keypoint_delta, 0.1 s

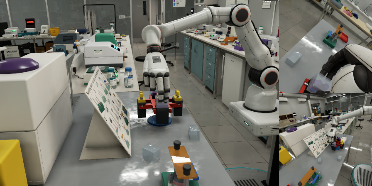R 90 366 1052, 2 100 1, 4 0 -100, 34, tips 21 38 176, 34 93 178, 9 93 177, -14 60 80, -31 59 72. Base. Camera 1374, -1 31 95, 100 2 0

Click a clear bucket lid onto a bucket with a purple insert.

R500509501501500485500500514t505542485i497477492m499482492r500500500l501500500 B500500500
